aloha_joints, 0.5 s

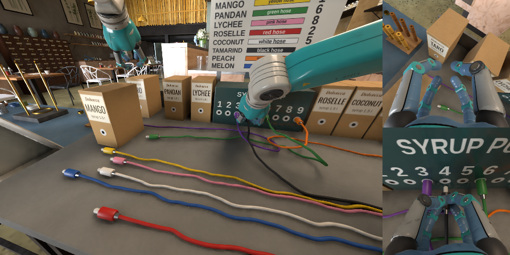R joints 79 36 -92 88 -147 68 56, 624 -159 63, 73 -15 -67, -60 -60 -53, 6, tips 0 -4 120, 6 0 121, 0 16 121, -17 0 122. L joints 103 53 -100 99 -125 65 62, 627 225 236, 73 17 -66, 67 -38 64, 25, tips 0 19 123, 19 0 123, 0 -19 123, -20 0 124. Torso joints 446. Base. Head 4 27. Camera 168 7 248, 88 7 -46, 7 -100 0
[1.806, 0.934, -1.743, 1.727, -2.174, 1.139, 1.091, 0.20, 0.000, 0.019, 0.123, 0.019, 0.000, 0.123, 0.000, -0.019, 0.123, -0.020, 0.000, 0.124, 1.379, 0.625, -1.598, 1.528, -2.570, 1.192, 0.972, 0.05, 0.000, -0.004, 0.120, 0.006, 0.000, 0.121, 0.000, 0.016, 0.121, -0.017, 0.000, 0.122, 0.446, 0.000, 0.000, 0.000, 0.075, 0.478]

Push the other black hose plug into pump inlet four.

[1.805, 0.933, -1.743, 1.726, -2.174, 1.139, 1.090, 0.20, 0.000, 0.019, 0.123, 0.019, 0.000, 0.123, 0.000, -0.020, 0.124, -0.019, 0.000, 0.124, 1.386, 0.606, -1.584, 1.434, -2.519, 1.135, 0.905, 0.00, 0.000, 0.012, 0.108, -0.021, 0.000, 0.099, -0.001, -0.010, 0.103, 0.011, -0.001, 0.102, 0.446, 0.000, 0.000, 0.000, 0.075, 0.478]
